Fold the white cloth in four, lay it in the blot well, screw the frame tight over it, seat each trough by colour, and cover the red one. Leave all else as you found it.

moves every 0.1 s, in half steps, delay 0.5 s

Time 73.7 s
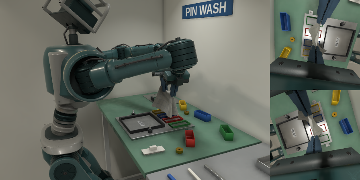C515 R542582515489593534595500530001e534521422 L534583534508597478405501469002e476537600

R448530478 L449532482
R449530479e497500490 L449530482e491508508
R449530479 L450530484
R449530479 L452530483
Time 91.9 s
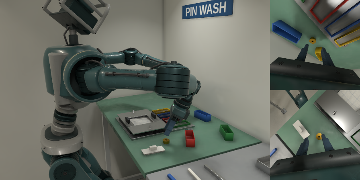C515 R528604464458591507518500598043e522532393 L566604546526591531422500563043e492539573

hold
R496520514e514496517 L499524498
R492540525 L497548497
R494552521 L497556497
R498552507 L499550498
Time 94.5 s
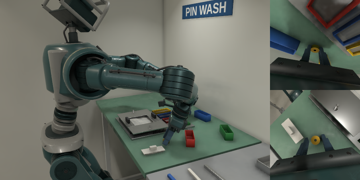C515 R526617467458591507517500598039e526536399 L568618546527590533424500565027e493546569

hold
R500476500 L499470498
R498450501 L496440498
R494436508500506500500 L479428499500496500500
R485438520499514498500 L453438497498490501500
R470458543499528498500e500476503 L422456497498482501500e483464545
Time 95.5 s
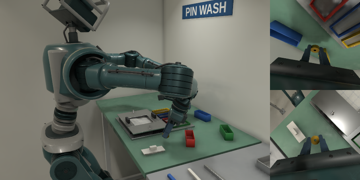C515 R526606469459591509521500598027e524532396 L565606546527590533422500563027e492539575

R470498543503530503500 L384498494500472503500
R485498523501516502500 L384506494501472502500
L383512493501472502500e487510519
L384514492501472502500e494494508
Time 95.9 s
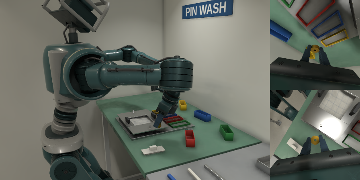C515 R516603482464591520549501587027e526529400 L543600545520591536413500549027e487534585

L388514493501474502500e497486503
L405514495501478502500e500488497
L428512497501482502500e504480492
L459506497501490502500e505482488
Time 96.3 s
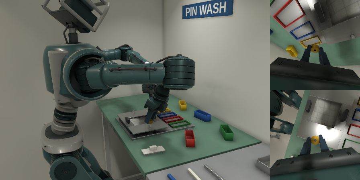C515 R511602489467590527564501577027e528529403 L521600544514591539405500533027e484535590

R500500500 L486502499501496502500
hold
hold
hold
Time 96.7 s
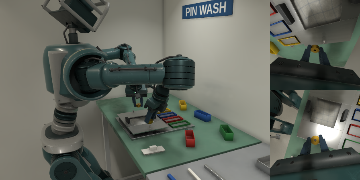C515 R511602489467590527564501577027e528530403 L496603542506591542401500513027e483531591

R501504502 L500504500
R501508504 L500508500
R501510504 L500510500
R500510503 L500508500
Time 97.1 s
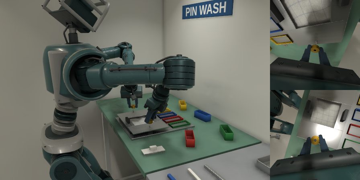C515 R511602489467590527564501577027e528529403 L493603542504590542400500510027e483531591

R501508502 L500508500
R501508502 L500508500
R500508500 L500508500
R500508500 L500508500
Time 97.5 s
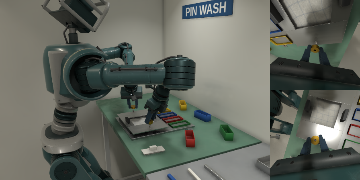C515 R511603490467590527564501577027e528530403 L493605542504590542400500510027e483531591

R500496500 L500496500
hold
L500496500
R500500500
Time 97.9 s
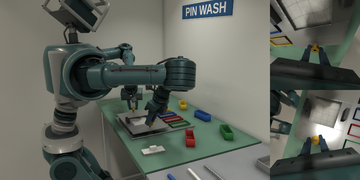C515 R511606490467590527564501577027e529531404 L493606542504590542400500510027e483532590

hold
hold
R500502500
R500506500
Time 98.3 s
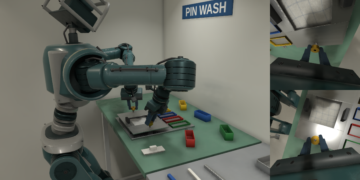C515 R511605490467590527564501577027e529531404 L493606542504590542400500510027e483532590

R500510500
R500512500
R500512500
R500510500
R500508500
hold
R500500500
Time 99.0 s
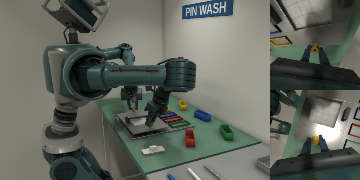C515 R511607490467590527564501577027e529532404 L493606542504590542400500510027e483532590

hold
hold
hold
hold
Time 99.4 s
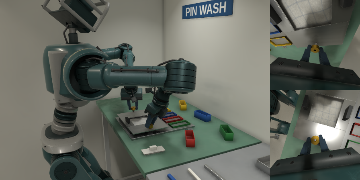C515 R511608490467590527564501577027e529532405 L493606542504590542401500510027e483532590

hold
L501502502
L503504500
L501504502
hold
L500502503
L498500501
hold
L497500500
L499500498
L500500497
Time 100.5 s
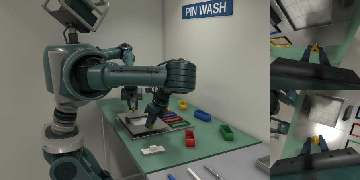C515 R511608490467590527564501577027e529532405 L493607542504591542401500510027e483533591

hold
L503500497
hold
L503500500
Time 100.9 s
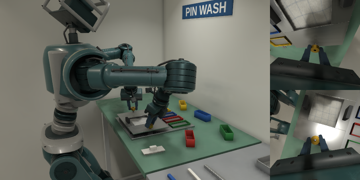C515 R511608490467590527564501577027e529532405 L493607542504590542400500510027e483533590

hold
L503500503
L501498502
L500498500
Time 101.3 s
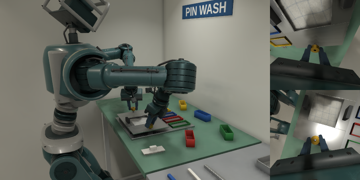C515 R511608490467590527564501577027e529532405 L493607542504590543400499510027e484533590

hold
L500500500
hold
hold
L500502500
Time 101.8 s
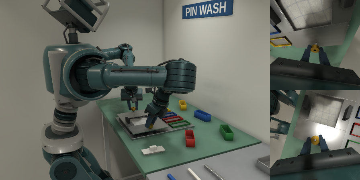C515 R511608490467590527564501577027e529532405 L493607542504590542400500510027e483533590

L500506500
L500508500
L500510500
L500510500
L500508500
L500506500
hold
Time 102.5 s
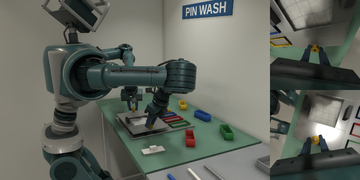C515 R511608490467590527564501577027e529532405 L493608542504590542400500510027e483533590

L500500500
hold
hold
hold
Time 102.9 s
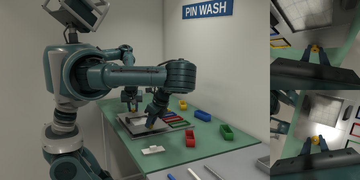C515 R511608490467590527564501577027e529532405 L493609542504590542401499510027e484534590

hold
hold
R500500500500500500516 L500500500500500500516
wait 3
R500498500496496493500 L502498499492494496500
R502494499489488480500 L502492499478482495500
R502490499487470469500 L499490498468462490500
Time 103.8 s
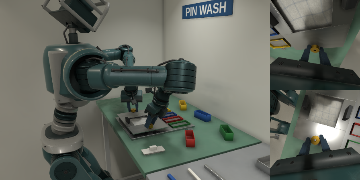C515 R511608490467590527564501577041e529532405 L493609542504590542401499510038e484534590

R502492499488450463500 L499492498464438485500
R500496497492432465500 L499496498470422483500
R500502497497418471500e510476541 L500498500479412484500
R502504499499412477500 L500502500486406486500
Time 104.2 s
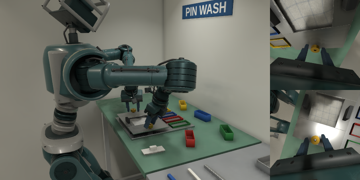C515 R512608490470592524562500578043e529532405 L493609542504592538400501506043e483534591

R502506499499410483500 L500504500488404489500e481514515
R500506500497408487500 L502504499490404490500
R500508500495408488500 L502504499492404491500
R500508500497420490500 L500506500492402494500
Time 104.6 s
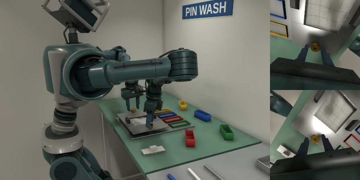C515 R512607490488599509524494597043e533526414 L493607542501598517410509458043e473537603

R499506498496436493500 L501504502492402494500
R500502500496458495500 L498506501492402494500e483512511
R500500500499482498500 L498506501492404496500
L500504500493414498500
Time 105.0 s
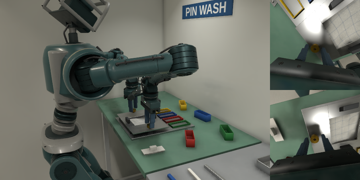C515 R512608490496600503456496590043e534523421 L493608541500600509462509408043e469541607

L502502499494432499500
L500502500497456500500
L500502500497480500500
hold
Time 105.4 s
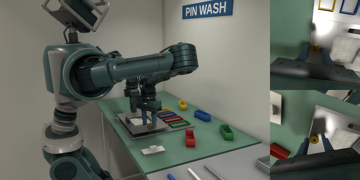C515 R512609490501600500424501565043e535523425 L493609542500600504534504406043e465545609

L500500500500500500500
hold
R500500497
R501500494 L498500501
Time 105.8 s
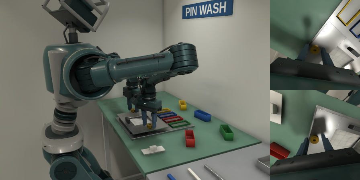C515 R512609490500600500423500564043e535523425 L493610542499600501571501429043e463548610

R501500494500500500460 L497498503500500500460
R500500497500500500460 L498500501500500500460
R500500500500500500461 L500500500500500500460
hold
hold
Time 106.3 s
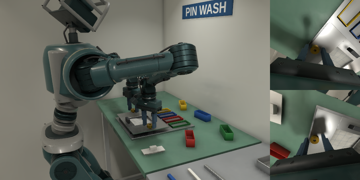C515 R512609489500600500424500565043e535523424 L493610542499600500571501430043e462548610

hold
R502502499
hold
R502502499500514500500e498496504 L497502503501514502500
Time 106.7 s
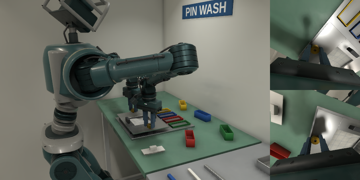C515 R512609489500600500424500565027e535523424 L493609542500600500571500430027e462548610

R502502499500538500500 L497502503501540502500
R502502499500568500500 L496502501501568502500e504486499
R502502499500596500500 L496502501501594502500
R503502497500612500500 L496502501501610502500
R503502497500616500500e501508494 L496502501501616502500
R503502495501616502500 L497502503501616502500
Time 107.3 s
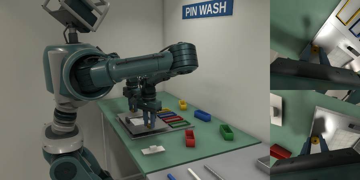C515 R512609489500600500432500574026e535522424 L493609542500600500561500421027e462548610

R505502493501616502500 L495502504501616502500e501482502
R504502492498618501500 L495502504503616500500
R504502489497616500500e499506493 L495502504503616500500
R503502487497616500500e500504490 L495502504501616502500
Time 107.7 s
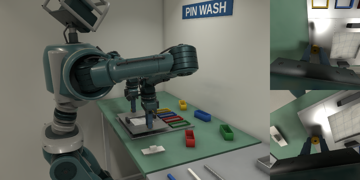C515 R511609489500600500492500600026e535524424 L493609542500600500500500400027e463545610

R501502486497618500500e500504490 L497502505503616500500
R499502486497618503500e498508494 L498502504503614500500
R499502486497616503500 L498502504503614500500
R496502485497616503500 L498502504502616499500e502482499
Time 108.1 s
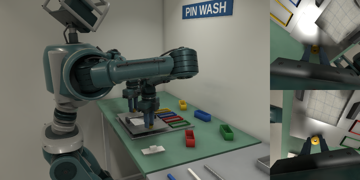C515 R512609490500600501577499563026e535526423 L493609541500600499418500443027e464542610

R494502484495616504500 L498502504502616499500
R493502485497616505500 L500502503502616499500
R491502486497616505500 L500502503502616499500
R490502488497616505500e501506494 L500502503502616499500
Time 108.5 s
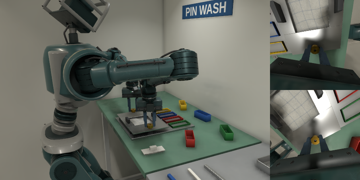C515 R513609491501600502600499493026e535527422 L493610541499600499401500515027e464540610

R488502489499616506500e499504496 L500502503500614497500
R487502490499616506500 L501502502500614497500
R488502492499614506500 L501502502500616497500
R488502495501602504500 L500502500499604498500
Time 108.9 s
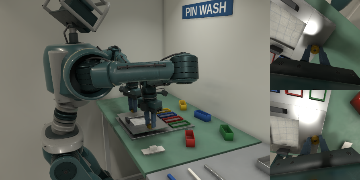C515 R513609490502600502559500420026e535530421 L492610541499600499447500585027e465537610

R488502495501582504500e499508493 L500502500500584500500e503486497
R489502496501554504500 L500502500500556500500
R490502498501524504500
L500502500499506498500
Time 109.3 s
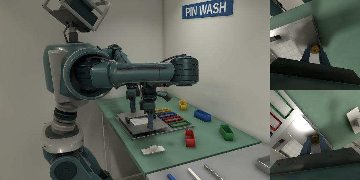C515 R513609489502600500477500403026e535532421 L492610542499600500529500596027e466535609

hold
hold
R500500500500500500500
hold
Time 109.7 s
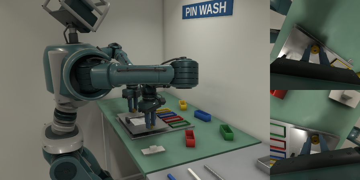C515 R513609489502600499432501427026e535534420 L492610542499600500574501568027e466532609

hold
hold
R494500499500474503513 L500502500500474500513
R492502499500446503500 L500502500500446500500
R492502499501420502500 L500502500500420500500
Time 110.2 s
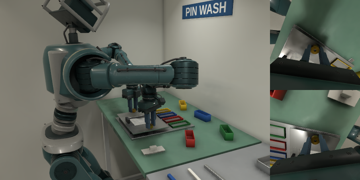C515 R513609489502600499431501428026e535534420 L493610542499600500574500567027e466532609

R497500500500400500500e500490503 L500500500500400500500
R500500500500390500500 L500500500500390500500e498504501
R501500502500388500500 L500500500500388500500
R501500502500388500500 L500500500500388500500
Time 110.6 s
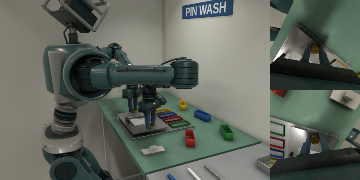C515 R512609489501600500446500416039e535534420 L493610542499600500560500580036e466533609

R500500500500390500500e499488506 L500500500500390500500
R500500500500390500500 L500500500500390500500
R500500500499388498500 L500500500500388500500
R500500500499388498500e501486507 L500500500500388500500
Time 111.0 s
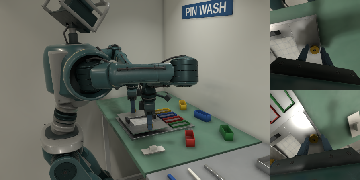C515 R512609489500600500522500403039e535532420 L493610542499600500485500599040e465535609

R501500502500388500500 L500500500500390500500
R501500502500390500500 L498500501500390500500e497506503
R500500500500390500500 L500500500500388500500
R500500500500388500500e500490503 L500500500500388500500
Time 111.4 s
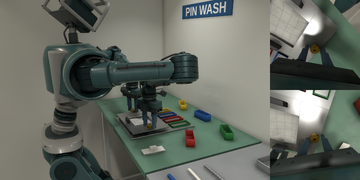C515 R512609489500600500587500451039e535530421 L492610542499600500417500555040e464538610

R500500500500388500500 L500500500500390500500
R500500500500388500500 L500500500500390500500
R500500500500388500500e500490503 L500500500500388500500
R500500500500390500500 L500500500500388500500
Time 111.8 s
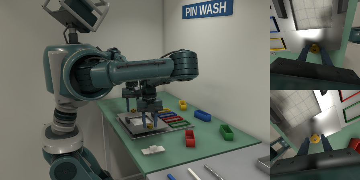C515 R512609489500600500595500532039e535527422 L493610542500600500403500475040e464540610

R501500502499390498500 L500500500500390500500e498508501
R501500502499388498500 L500502500500390500500
R501500502500388500500e500488503 L500500500500390500500
R500500500500390500500 L500500500500388500500
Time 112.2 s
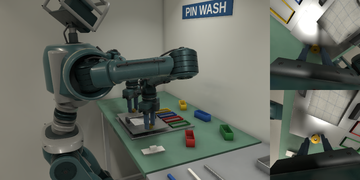C515 R512609489500600500539500592039e535525423 L492610542500600500454500411040e463543610

R500500500499390498500 L500500500500388500500
R500500500499388498500e499490506 L500500500500388500500e496512501
R500500500500392500500 L500500500499392498500
R500500500500410500500 L500500500499410498500
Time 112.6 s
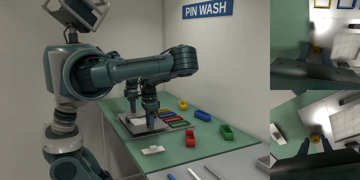C515 R512609489500600500458500591039e535524424 L492610542500600501534501406040e463546610

R502500499500438500460 L500500500500438500460
R500500500500488500500 L500500500500490500500
R500500500500540500500e500498503 L500500500500540500500
R500500500500580500500 L497502500500580500500e504484499
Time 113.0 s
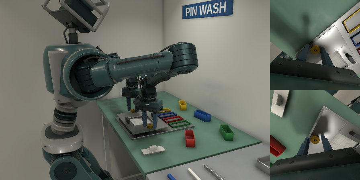C515 R512609489500600500405500531039e535522425 L493610542499600500593501462040e462549610

R500500500500602500500 L497502500500602500500
R503500500500610500500 L497502500501612502500
R503500500500612500500e500506497 L497502500501614502500
R503500500500612500500 L496502501501616502500e503482503
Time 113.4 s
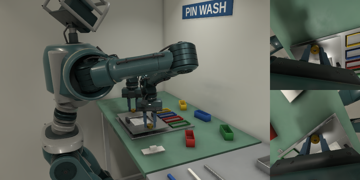C515 R512609489500600500401500512029e535522424 L493610542500600500598500479028e461551610

R503500500500612500500 L496502501501616502500
R503500500500614500500 L496502501501614502500
R503500497500612500500e499508496 L494502502501614502500
R503500497500612500500 L495502504501614502500
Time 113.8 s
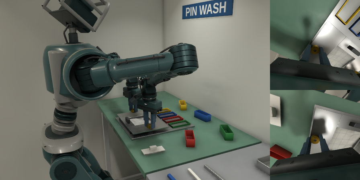C515 R512609489500600500444500583028e535523424 L493610542500600500550500413028e462547610

R503500497500612500500 L497502503503614500500e506480498
R503500497500612500500 L497502503503614500500
R503500497500614500500e499506496 L497502503503614500500
R502500496500612500500 L497502503503614500500
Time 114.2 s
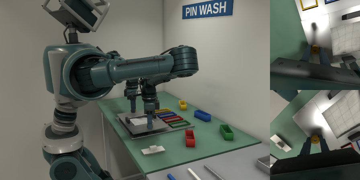C515 R512609490500600500525500597028e535525424 L493610541500600499467499405028e463544611

R502500496500612500500 L498502501502614499500
R502500496498612501500 L498502501502614499500e505486496
R502500496498612501500 L498502501502614499500
R502500496498612501500e501504494 L498502501502614499500
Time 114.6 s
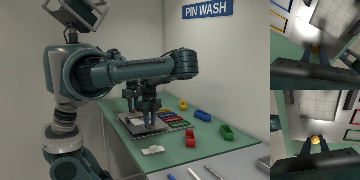C515 R512610490500600500584500555028e535527423 L493610542500600499412499452027e464541610

R500500497498612501500 L498502501500614500500
R500500497498612501500 L498502501500614500500
R500500497500612500500e499510496 L498502501500614500500e504484499
R500500497500614500500 L498502501500612500500
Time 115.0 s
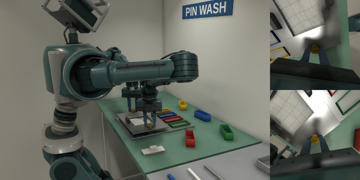C515 R513610490500600501593500464028e535530422 L493610542499600500410499543027e465538610

R500500497500612500500 L498502501500612500500
R499500498501612502500e499506496 L498502501500612500500
R499500498501608502500 L498502501500608500500
R499500498500592500500 L498502501500592500500
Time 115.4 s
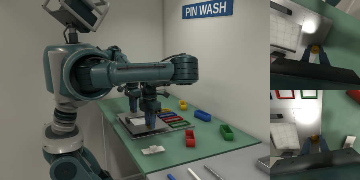C515 R513610490500600500535500406028e535531421 L493610542499600500473500596027e465536609

R499500498500568500500 L498500501500570500500
R500500500500538500500 L498500501500538500500
hold
L498500501500502500500
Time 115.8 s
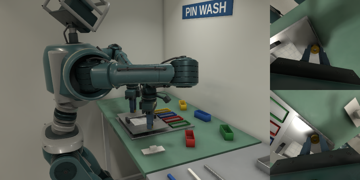C515 R513610489500600500455500411028e535533421 L493610542499600500552500585027e466533609

hold
hold
R500500500500474500512 L498500501500472500513e498498501
R500500500500446500500e500492503 L498500501500444500500
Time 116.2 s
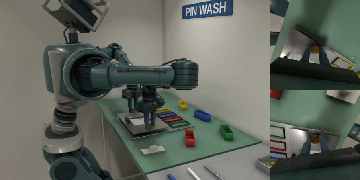C515 R513610489500600500428500430028e535535420 L493610542499600500577500564027e466533609

R500500500500418500500 L500500500500416500500
R500500500500398500500e499488506 L500500500500398500500
R500500500500390500500 L500500500500390500500
R500500500500388500500 L500500500500388500500e498504501
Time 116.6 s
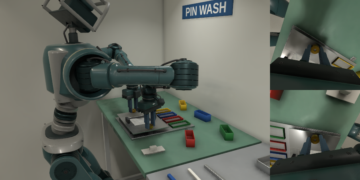C515 R513610489500600500434500425034e535535420 L493610542499600500572500569030e466533609

R500500500499388498500 L500500500500388500500
R500500500499388498500 L500502500500388500500
R498500501500388500500e499488506 L500502500500388500500
R498500501500388500500 L500500500502388499500
